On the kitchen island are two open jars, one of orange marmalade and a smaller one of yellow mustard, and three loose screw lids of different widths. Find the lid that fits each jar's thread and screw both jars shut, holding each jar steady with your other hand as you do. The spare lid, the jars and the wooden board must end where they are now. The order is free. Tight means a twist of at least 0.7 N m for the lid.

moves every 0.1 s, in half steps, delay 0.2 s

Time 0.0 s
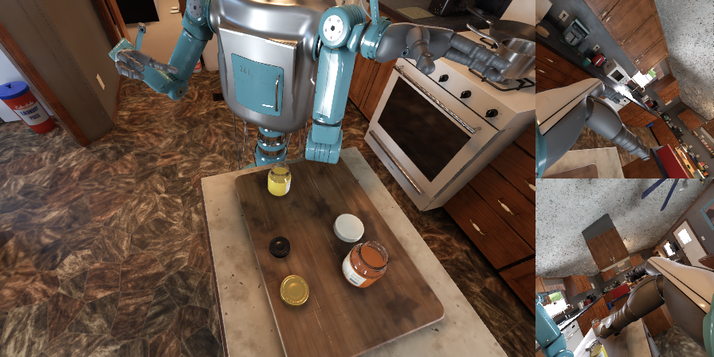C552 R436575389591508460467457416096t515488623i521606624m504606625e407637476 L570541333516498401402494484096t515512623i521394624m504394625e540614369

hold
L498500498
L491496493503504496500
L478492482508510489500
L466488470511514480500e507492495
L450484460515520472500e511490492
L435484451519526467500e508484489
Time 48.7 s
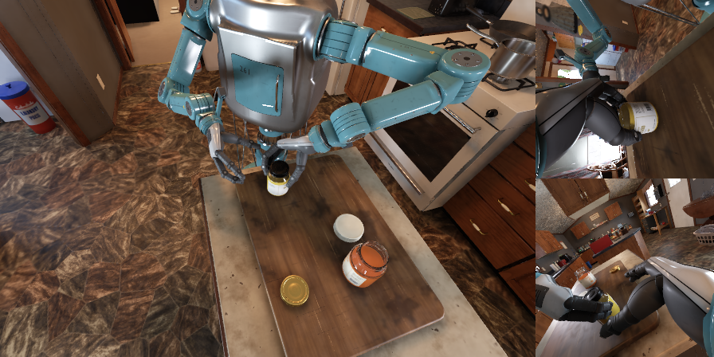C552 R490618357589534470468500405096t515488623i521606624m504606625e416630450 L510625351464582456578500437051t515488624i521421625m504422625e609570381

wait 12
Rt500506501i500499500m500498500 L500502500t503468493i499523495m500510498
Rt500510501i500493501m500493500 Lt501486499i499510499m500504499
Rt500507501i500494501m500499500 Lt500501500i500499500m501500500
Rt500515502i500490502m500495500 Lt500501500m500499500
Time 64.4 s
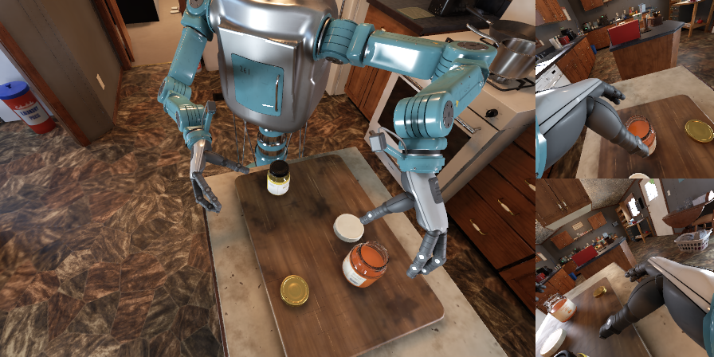C552 R481614333582534455452500412096t515487623i521606624m504607625e422622438 L556603294464590478448500586096t515509624i521397625m504397625e609565381

L492560497
L494556497
L496546497
L498532500
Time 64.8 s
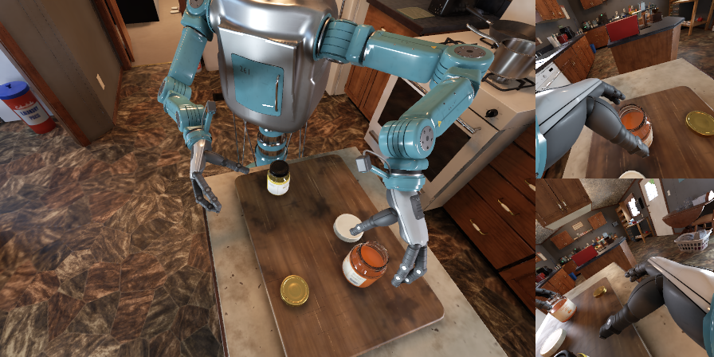C552 R481614333582534455452500412096t515487623i521606624m504607625e422622438 L554615293464591478448500586096t515509624i521397625m504397625e608567380

L500516500
L500506500
hold
L500500500502500500500
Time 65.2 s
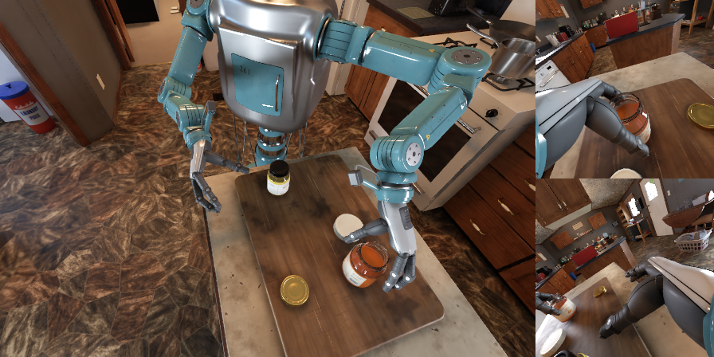C552 R481614333582534455452500412096t515487623i521606624m504607625e422622438 L554622293464591478448500586096t515509624i521397625m504397625e607569379

hold
hold
hold
hold
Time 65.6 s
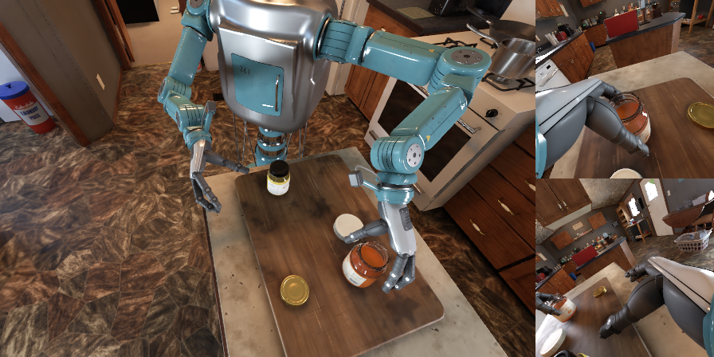C552 R481614333582534455452500412096t515487623i521606624m504607625e422622438 L554622293464591479448500586096t515509624i521397625m504397625e607569379

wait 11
Lt500496501i500504501m501503501
Lt500490501i500510501m501509501
Lt500487500i500513500m500512500
Lt500489500i500511500m500511500
Lt500491500i500510500m500511500
Lt500493500i500511500m500512500
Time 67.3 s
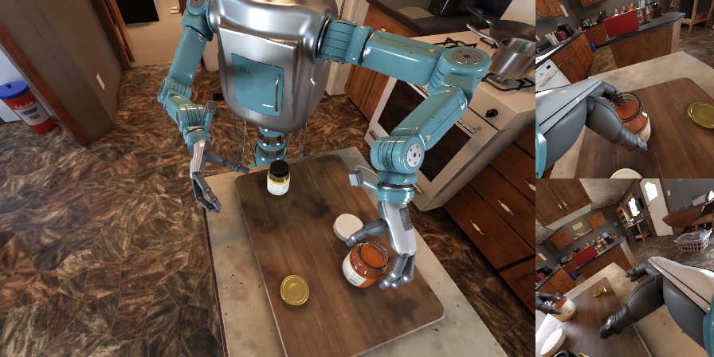C552 R481614333582534455452500412096t515487623i521606624m504607625e422622438 L554622293464591479448500586079t515500625i521407626m504405626e607569379

Li500502500m500500499
Lt501479499i500510500m500502499
Lt502465495i499518498m500506498
Lt503462493i499523497m500510498
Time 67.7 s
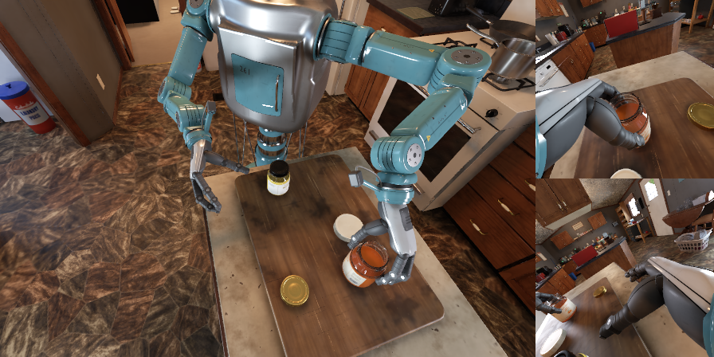C552 R481614333582534455452500412096t515487623i521606624m504607625e422622438 L554622293464591479448500586066t515496624i521414626m504415626e607569379

L500496500t503462492i499526496m500513498
L498482502500506500500t503462492
L491464503498514500500
L465460517498522500500
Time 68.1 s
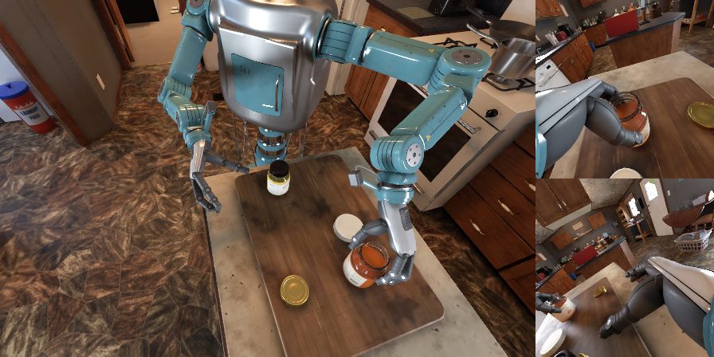C552 R481614333582534455452500412096t515487623i521606624m504607625e422622438 L554622293464591479449499586063t515492625i521414626m504414625e607569379

L438472535500526500500
L416484546500530500500
L409494551500532500500
L407496552500532502500
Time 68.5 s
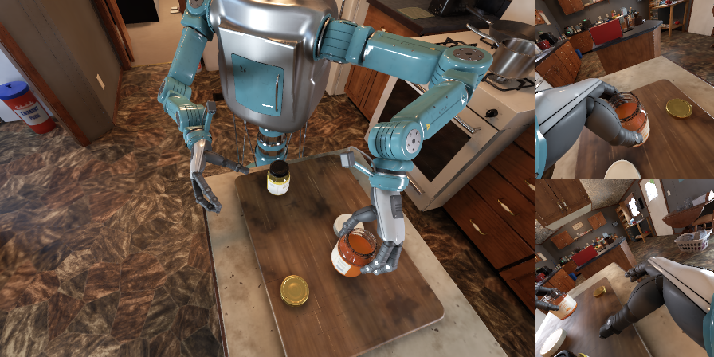C552 R481614333582534455452500412096t515487623i521606624m504607625e422622438 L544616298461591485464500593063t515492625i521414626m504414625e608568380

L405496552500532502500
L405496552500532500500
L407498550502532500500
L414502547502530500500e465484476
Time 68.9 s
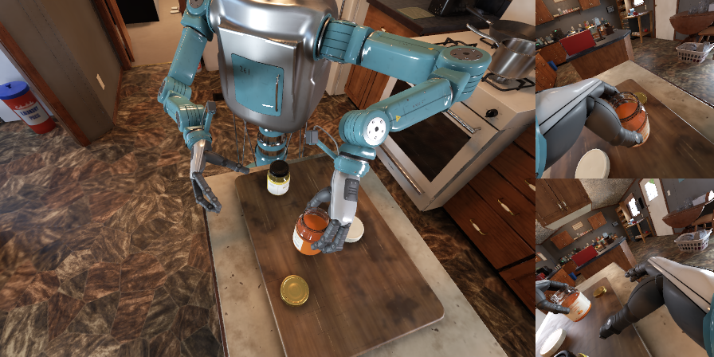C552 R481614333582534455452500412096t515487623i521606624m504607625e422622438 L524616310458591494487500599063t515492625i521414626m504414625e604567376

L425508541500528500500e465486476
L451516527500524502500e478494486
L478526513500518502500
L495526503
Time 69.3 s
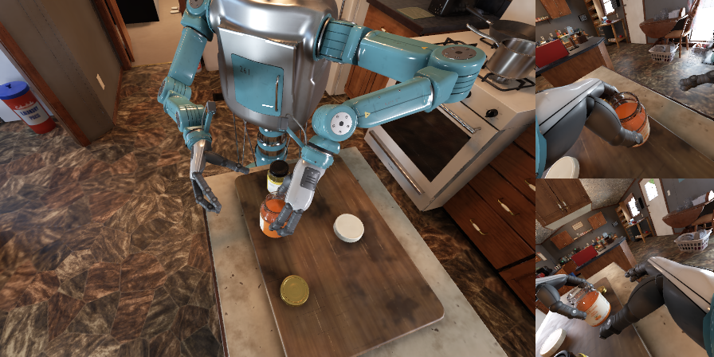C552 R481614333582534455452500412096t515487623i521606624m504607625e422622437 L507617319458591503507500600063t515492625i521414626m504414625e596564371

L502518500500502500500
L502506498
hold
L502500500
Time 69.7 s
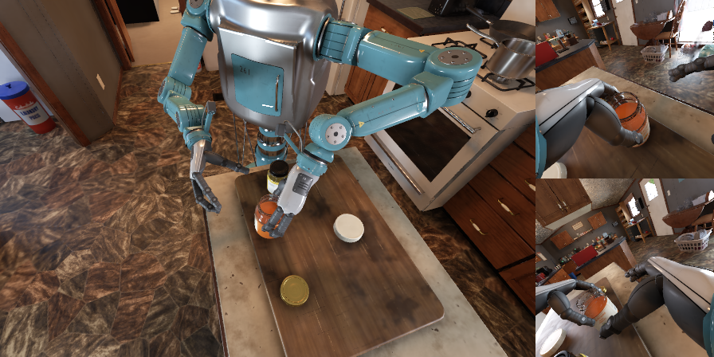C552 R481614333582534455452500412096t515487623i521606624m504607625e422622438 L504622321458590507515500599063t515492625i521414626m504414625e595565369

hold
hold
hold
hold
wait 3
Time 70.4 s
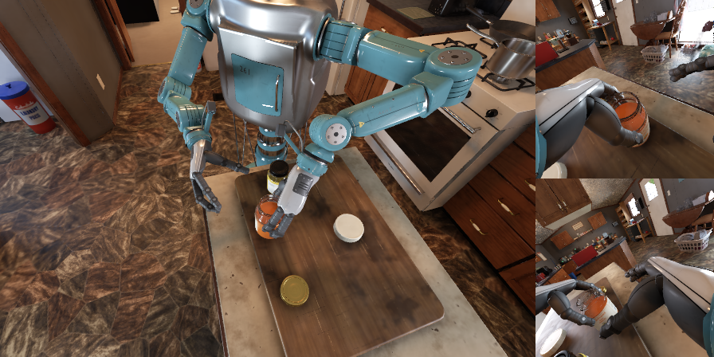C552 R481614333582534455452500412096t515487623i521606624m504607625e422622438 L504622320458591507515500599063t515492625i522414626m504414625e595565370

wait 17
Li498527496m502513499
hold
hold
L500502500t501480498i499514499m500507499
Lt500499500i501500500m499500500
Lt500501500i500499500m500499500
Lt500501500i500499500m500498500
Lt500501500i500498500m500498500
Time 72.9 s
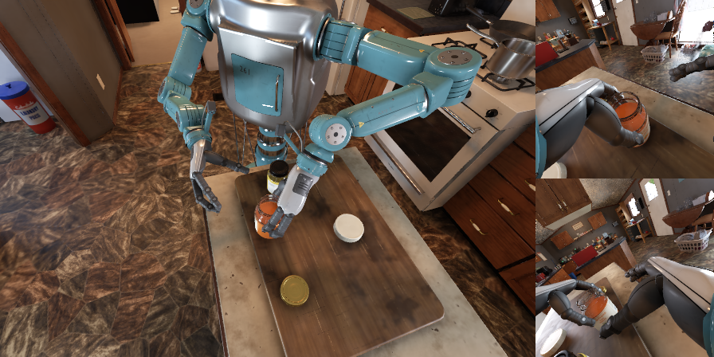C552 R481614333582534455452500412096t515487623i521606624m504607625e422622438 L504622320458591506515500599066t515493625i522412625m504413625e595565369

Lt500502500i500498500m500497500
Lt500509500i499491500m500492500
Lt500512500i499490501m500488500
Lt500511500i500489500m500489500
Li500495500m500495500
Lt500501500i500499500
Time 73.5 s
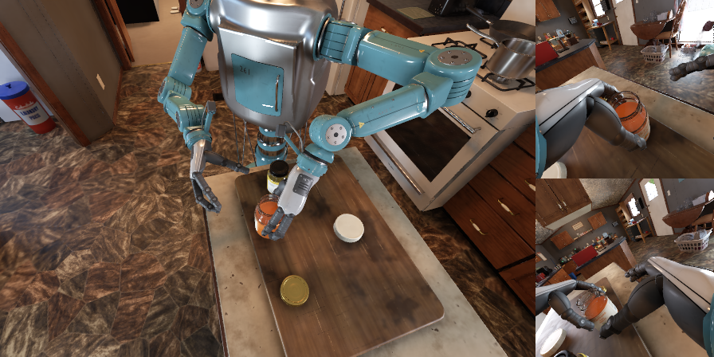C552 R481614333582534455452500412096t515487623i521606624m504607625e422622438 L504623320458591507515500599085t515503625i521402626m504404626e595565369

Li500501500
L500490500500500498500
L500472500501498496500
L498448500499494492500
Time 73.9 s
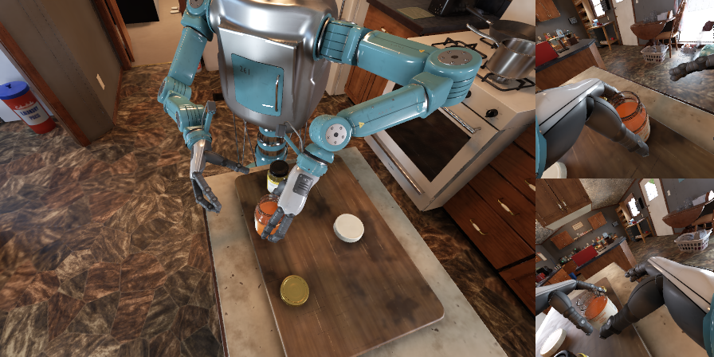C552 R481614333582534455452500412096t515487623i521606624m504607625e422622438 L505622320458591507515500599094t515508624i521399626m504398625e595565369

L498428502500490488500
R507504497 L499420492501488484500
R518510489 L504420472501484480500e463448492
R534518479 L512446447501484478500e455454489
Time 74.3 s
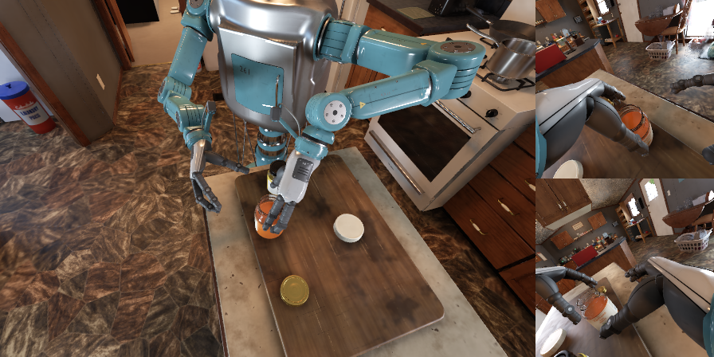C552 R481614333582534455452500412096t515487623i521606624m504607625e422622438 L505610320464593504510499600094t515508624i521399625m504398625e594561369

R549526469e538490476 L522490424499486480500e456478485
R558528467e537478469 L528522411499486482500
R558526467e535472469 L529532407501486484500
R551524472e535472471 L526534409499486484500
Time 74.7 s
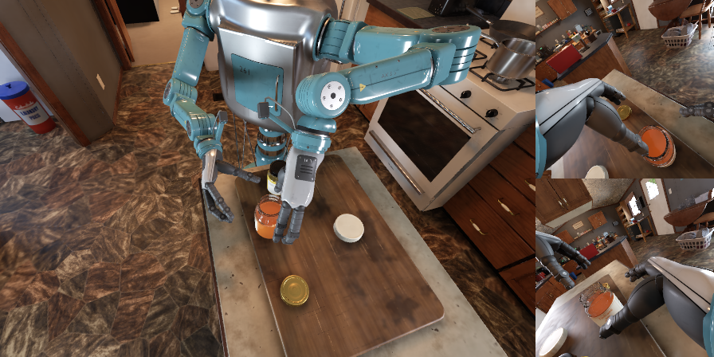C552 R488618329583534455452500412096t515487623i521606624m504607625e428622434 L508602310477597502500498600094t515508624i521399625m504398625e585553367

R544520475e534476475 L526540411499486482500
R538514480e532480479 L522546423499486482500
R529512484e527484486 L515556444499488484500
R516506490e518490491 L509554467498490488500
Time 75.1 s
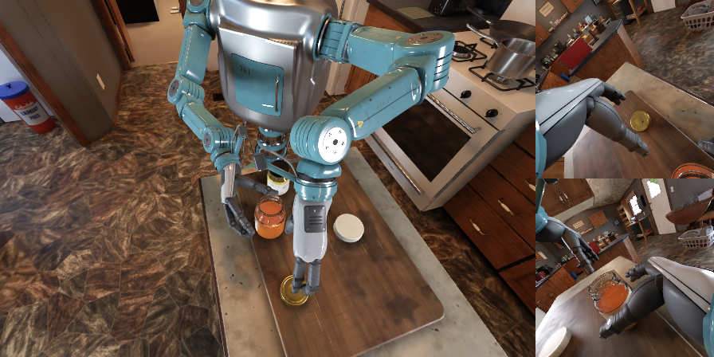C552 R500624322583534455452500412096t515487623i521606624m504607625e435616428 L515610288491600501487498599094t515508624i521399625m504398625e573554362

R507502497e509496497 L504544486497494491500
Re502500498 L501528496499496496500
R500500500
hold
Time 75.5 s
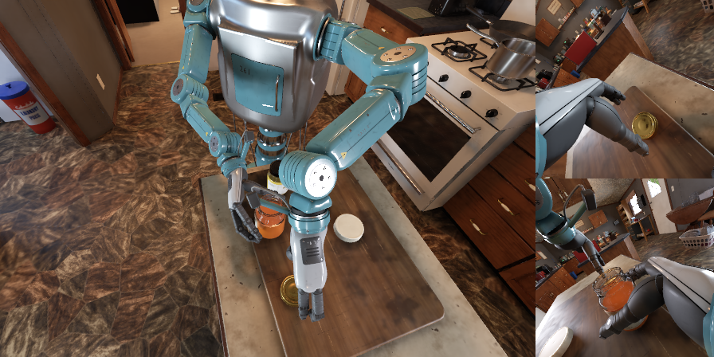C552 R503625320583534455452500412096t515487623i521606624m504607625e439613426 L517620282499600501481499598094t515508624i521399625m504398625e563559359

hold
hold
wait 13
Rt500507501i500493501m500496500 L498522500t500498500i500503500m500502500
Rt500513501i500488501m500491500e496494497 L498544500t500496500i500505500m500504500
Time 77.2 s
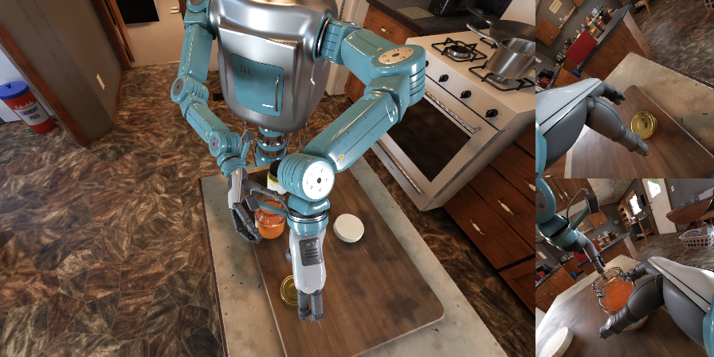C552 R503625320582534455452500412096t515487623i521606624m504607625e439613426 L517621282499600500480500598094t515508624i521399625m504398625e563560359

Rt500516501i500486501m500487500 L498552500t500496500i500505500m500505500
Rt500513500i500488500m500487500 L500550500t500496500i500504500m500505500
Rt500513500i500488500m500487500 L500538500t500496500i500504500m500505500
Rt500501500i500489500m500488500 L500524498t499500500i500501500m500500499
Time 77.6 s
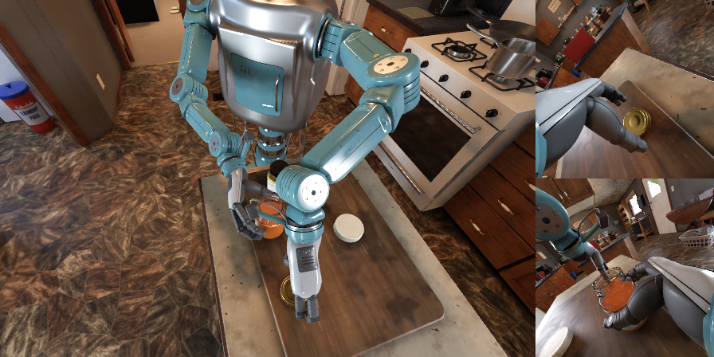C552 R503625320582534455452500412077t515502624i521592626m504595625e439613425 L516630282500600500480499598085t515503625i521404626m504403625e562563358

Ri500501500m500488500 Lt500492501i500505501m500502500
Rt500516500i500493500m500499500 L500502500t500499500i500501500
Rt501533496i499485498m500497499 Lt500496500i500502500
Rt503544491i499477496m500493498 Lt500490500i500507500m500505500
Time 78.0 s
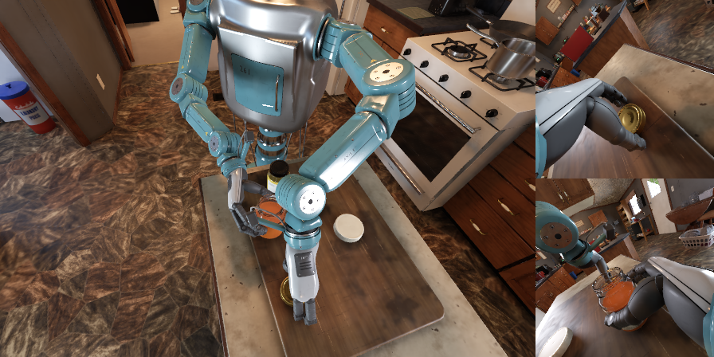C552 R503625320582534455452500412067t515503624i521585626m504584625e439613425 L516635282500600500480500598076t515498625i521409626m504406625e561566357

Rt503540492i499476496m500489498 Lt501480500i500513500m500508500
Rt503539492i500473496m500487498 Lt501471497i500520499m500512499
Lt502469493i500522496m500515498
Lt502468491i499527495m500515498
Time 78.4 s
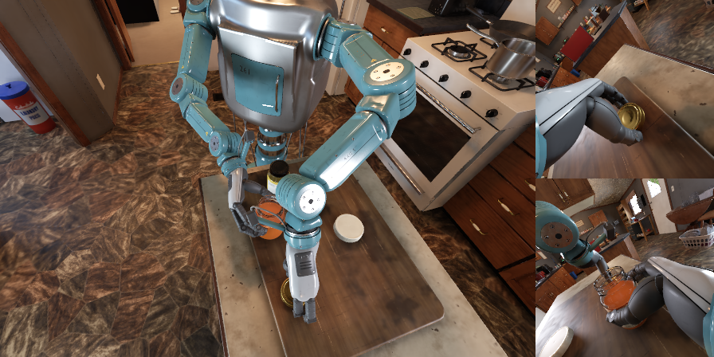C552 R504625320583534455452500412063t515508624i521586625m504587625e439613425 L516634282499600500480500598057t516487625i521416626m504413625e561566357

L500498500t503467490i499528494m500515497
L500480500500494500500t503465490
L500458502500488500500
L496434512500480500500m501513498
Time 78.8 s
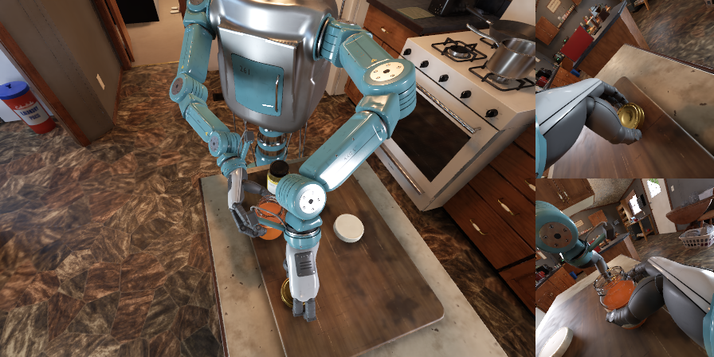C552 R503625320582534455452501412063t515508624i522586625m504587625e439613425 L517634282500600500480499598052t516486624i522419625m504418625e561566357

L490420525500472498500e489454508
L482420548500468498500e490448511
L477428569500468500500e494450511
L475432579500468500500e490450513
